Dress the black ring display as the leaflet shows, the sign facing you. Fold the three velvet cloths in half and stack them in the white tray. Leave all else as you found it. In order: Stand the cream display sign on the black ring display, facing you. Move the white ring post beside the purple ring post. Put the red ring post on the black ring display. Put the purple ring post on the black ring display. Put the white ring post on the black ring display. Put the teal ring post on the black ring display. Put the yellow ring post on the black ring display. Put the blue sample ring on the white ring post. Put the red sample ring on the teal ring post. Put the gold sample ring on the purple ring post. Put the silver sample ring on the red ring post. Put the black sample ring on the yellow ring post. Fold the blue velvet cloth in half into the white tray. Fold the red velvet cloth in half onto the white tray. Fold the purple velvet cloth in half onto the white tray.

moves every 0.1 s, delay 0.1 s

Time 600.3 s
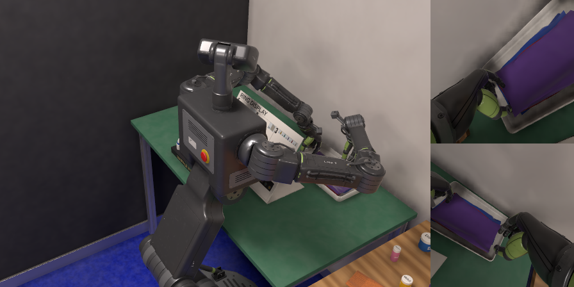C536 R630794631474597495580524556028t515525624i521568626m504569626r488569622l473571609e615738543 L602823683475596488416473453025t515484624i521423626m505465572r491468569l481469570e529730695

L501499500
L500500500l501499497
hold
L499499500l501499498
Ll501499498
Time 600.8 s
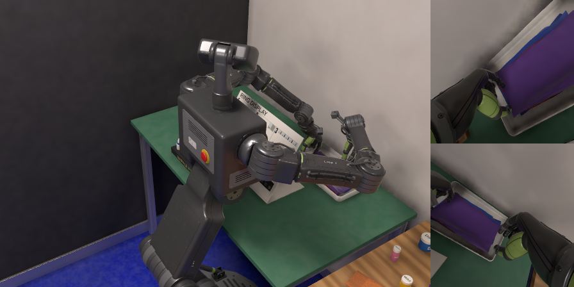C536 R630794631474597495580524556028t515525624i521568626m504569626r488569622l473571609e615738543 L603823683475596488416473453025t515484624i521423626m505465572r491467567l481468565e530731695

Ll501499498
Ll501499498
L499498500
hold
L500498500
L501498500
L501498500
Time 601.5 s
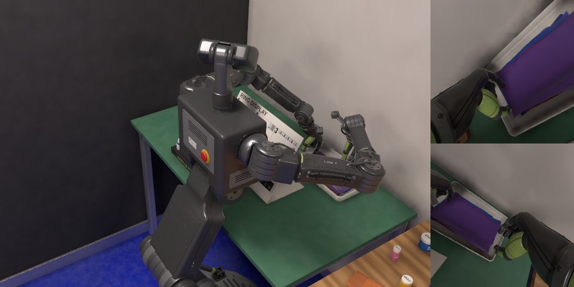C536 R630794631474597495580524556028t515525624i521568626m504569626r488569622l473571609e615738543 L603822684475596488416473453025t515484624i521423626m505465572r491467567l481467563e530731695

L501499500
L501499500
L501499500
L501498501
L502499501
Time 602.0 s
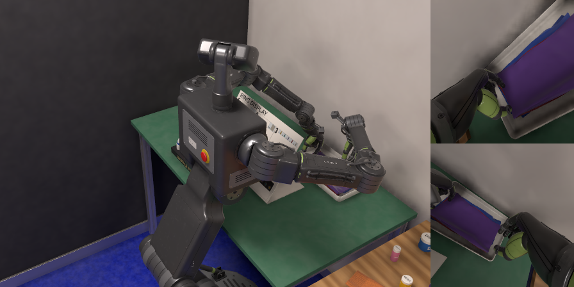C536 R630794631474597495580524556028t515525624i521568626m504569626r488569622l473571609e615738543 L605822684475596488416473453025t515484624i521423626m505465572r491467567l481467563e530731694

L501499501
L500499500
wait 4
L500499500
hold
L500499501
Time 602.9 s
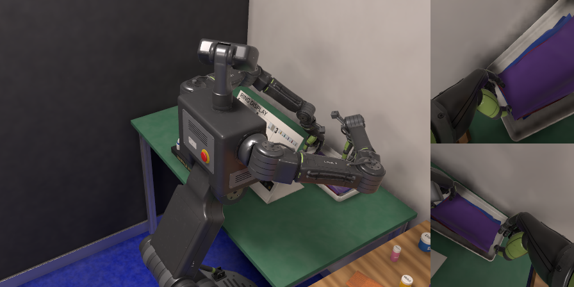C536 R630794631474597495580524556028t515525624i521568626m504569626r488569622l473571609e615738543 L605822685475596488416473453025t515484624i521423626m505465572r491467567l481467563e531732694

L500498501
L500498501
hold
L500499500
hold
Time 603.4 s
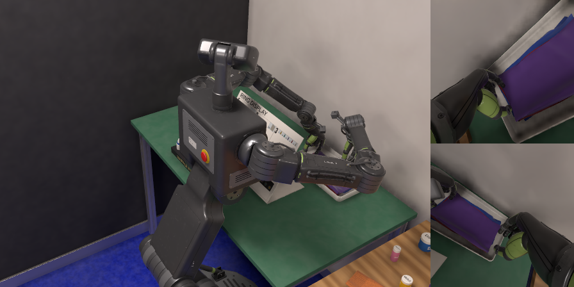C536 R630794631474597495580524556028t515525624i521568626m504569626r488569622l473571609e615738543 L606822685475596488416473453025t515484624i521423626m505465572r491467567l481467563e531732694

hold
hold
L498497499
L498495499
L499493500
L499490500
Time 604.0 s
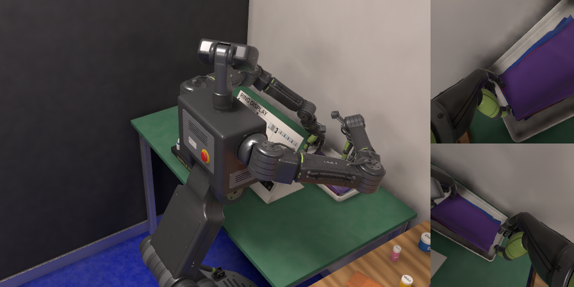C536 R630794631474597495580524556028t515525624i521568626m504569626r488569622l473571609e615738543 L606821685475596488416473453025t515484624i521423626m505465572r491467567l481467563e531732694

L498485498e500489501
L497481496
L496476493
L495471491501500499500
L495468490
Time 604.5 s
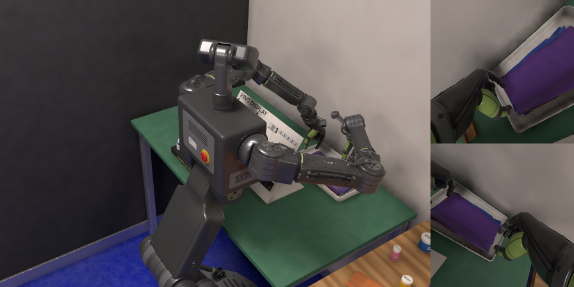C536 R630794631474597495580524556028t515525624i521568626m504569626r488569622l473571609e615738543 L605812683476596489416473453025t515484624i521423626m505465572r491467567l481467563e530725695

L494468491500500499500
L494469490500500499500e496481502
L494470491
L496475492
L497482494500500500500
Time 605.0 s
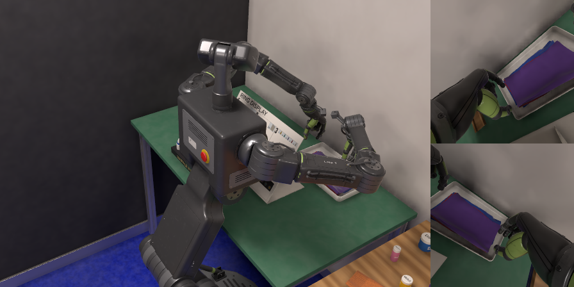C536 R630794631474597495580524556028t515525624i521568626m504569626r488569622l473571609e615738543 L603796679478597490415476453025t515484624i521423626m505465572r491467567l481467563e526715698

L498491497
L498496499
hold
hold
R499491500500500499500t500494500i500506500m500506500r500506500l500506500 L500492501501500499500t500503500i500497499m500496520r499498519l500499514
R500483500501500498500t500482500i500518500m500517500r500518500l500517500 L500483502501501498500t500515500i500485500m499460551r496462551l497484539
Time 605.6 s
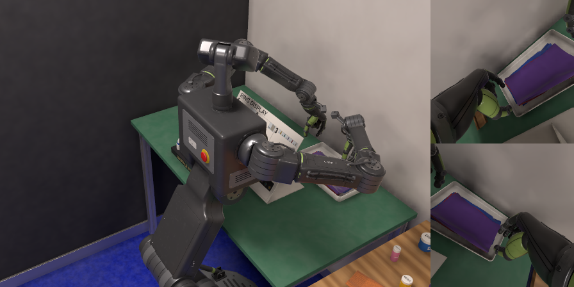C536 R630794631474597495580524556028t515525624i521568626m504569626r488569622l473571609e615738543 L602793677478597490415476453025t515484624i521423626m505465572r491467567l481467563e525712698

R501473501502501498500t500472500i500529500m500526500r500528500l499523497 L500473503501501497500t501523500i500474499m499438549r495432550l492447543
R501468501502501498500t500471499i499525500m500524501r500528500l500521495 L500468504502501497500t501519500m499444528r497436529l491436524e493484501
R500464502502501497500m500519499r500518499l500513495 L501465504502501497500t500513499i500490499m500467504r500463504l493454502e493483500
R500463502502501496500i500506499r500508499l500507497 L500464505502501497500i500497500m500486499r501487498l499479493e492483500
R501464501502501497500i500504499l500504498 L500464505502501497500l501491495
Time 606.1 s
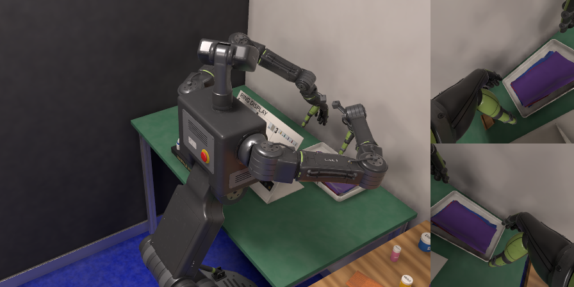C536 R631780632478598498581519555093t515491624i521600626m504600626r488602622l472599605e616732542 L603779679483598493413481454093t515508624i521397625m504403626r487400623l471406607e521705699

R500464500502502497500 L501464504502501496500l501494497
R499465498502502496500 L500465503502502496500
R499464497502502496500 L499465502502503496500
R498464495503502496500 L500463502502503496500
R497464494503503495500 L500464502502502495500e491486499
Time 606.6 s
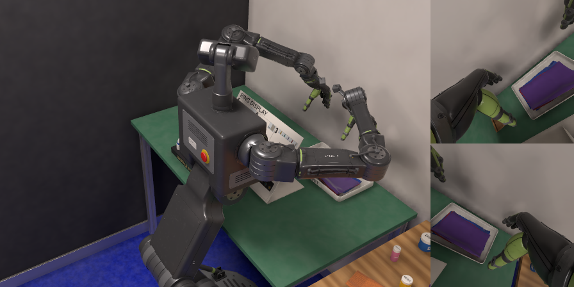C536 R632762632485599503584511553096t515489623i521604625m504604625r488605622l472603603e617724541 L604760682490599497411489456096t515510624i521398625m504396625r487395621l472397603e515698700

R496464493503503495500 L499464502502502495500e491485498
R497466494503503495500 L499466501502503495500
R497472495502502496500 L499471501502503496500
R498480497501501498500 L499479500502502497500
R499489498 L500489500
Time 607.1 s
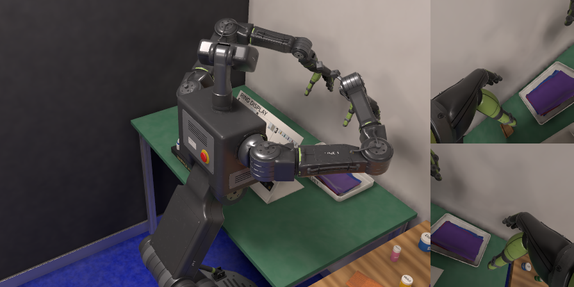C536 R631744630494599509587501549096t515489623i521604625m504604625r488605622l472603603e616716539 L604743683498600501408499460096t515510624i521398625m504396625r487395621l472397603e510691700

R499496499
hold
hold
L498499499
B495502500
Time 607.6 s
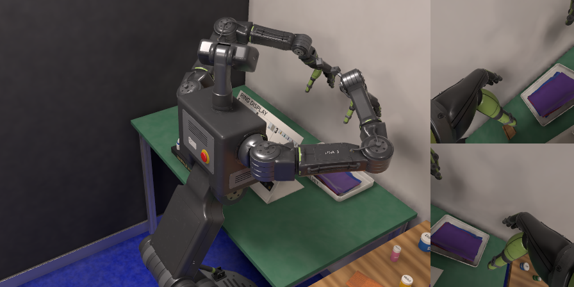C536 R631742629494599509587501549096t515489623i521604625m504604625r488605622l472603603e616715539 L604740683499600502408500461096t515510624i521398625m504396625r487395621l472397603e510691700

B486505500
B475508500
B466511500
B457514500
R496498499500501499500 B449517500
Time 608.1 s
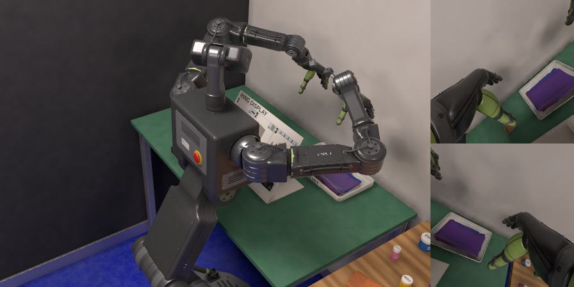C536 R622742627494599509587501549096t515489623i521604625m504604625r488605622l472603603e607715536 L595740681499600502408500461096t515510624i521398625m504396625r487395621l472397603e499690697

B443519500
B440520500
B437521500
B436521501
B436521501
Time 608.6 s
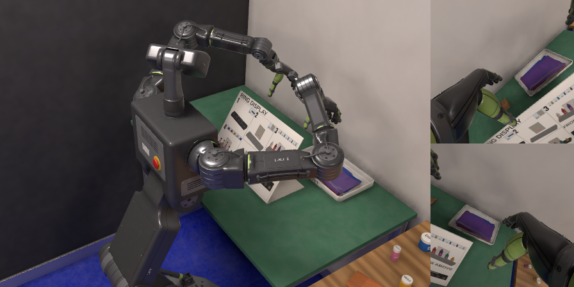C536 R590741619495599509588500548096t515489623i521604625m504604625r488605622l472603603e575715529 L563740673499600502408500461096t515510624i521398625m504396625r487395621l472397603e468690690

B438520500
B442519500
B448518500
B455515500
R502500501 B463512500
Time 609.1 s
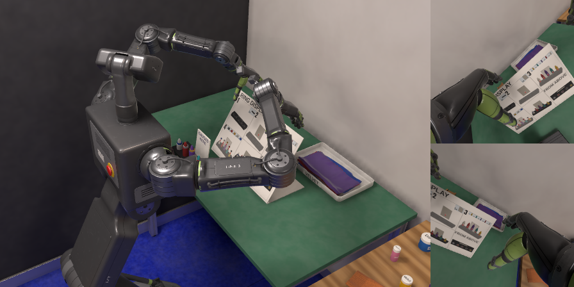C536 R556741612495599509588500548096t515489623i521604625m504604625r488605622l472603603e543715522 L530740666500600502408500461096t515510624i521398625m504396625r487395621l472397603e436691682

B472509500
B483506500
B492503500
hold
hold
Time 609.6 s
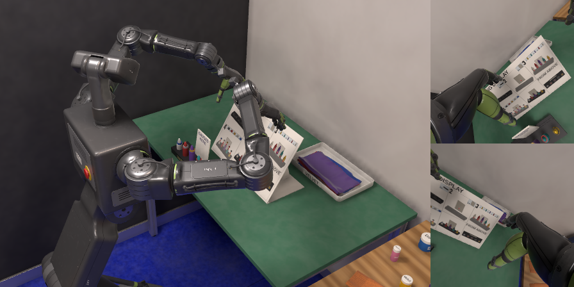C536 R543741609495599509588500548096t515489623i521604625m504604625r488605622l472603603e529715519 L516740662500600502408500461096t515510624i521398625m504396625r487395621l472397603e423691679

hold
hold
hold
hold
hold
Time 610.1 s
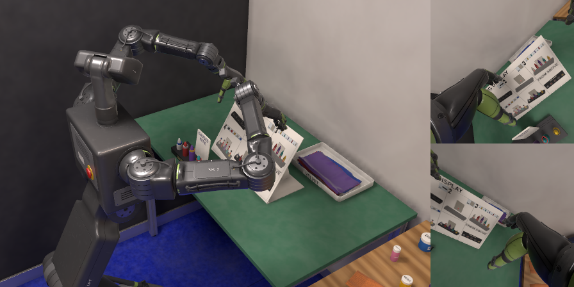C536 R543741609495599509588500548096t515489623i521604625m504604625r488605622l472603603e529715518 L517740663499600502408500461096t515510624i521398625m504396625r487395621l472397603e422690679

hold
hold
R499499499
hold
hold
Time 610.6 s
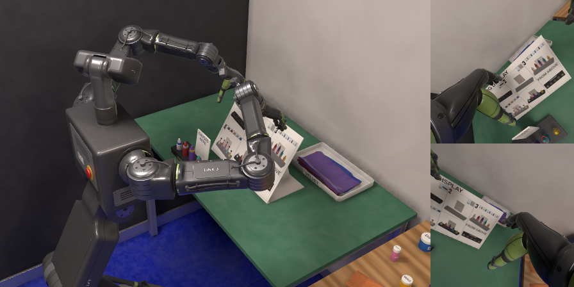C536 R544742609495599509588500548096t515489623i521604625m504604625r488605622l472603603e529715518 L517740663499600502408500461096t515510624i521398625m504396625r487395621l472397603e422691679

hold
hold
hold
hold
hold
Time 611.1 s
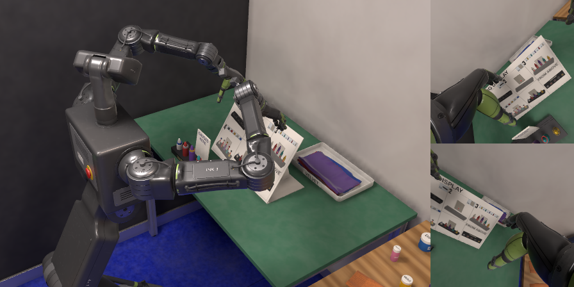C536 R543741609495599509588500548096t515489623i521604625m504604625r488605622l472603603e529715518 L517740663499600502408500461096t515510624i521398625m504396625r487395621l472397603e422691679

hold
hold
hold
hold
hold
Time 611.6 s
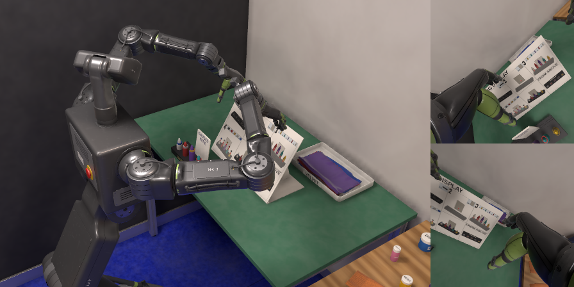C536 R543741609495599509588500548096t515489623i521604625m504604625r488605622l472603603e529715518 L517740663499600502408500461096t515510624i521398625m504396625r487395621l472397603e422691679

done
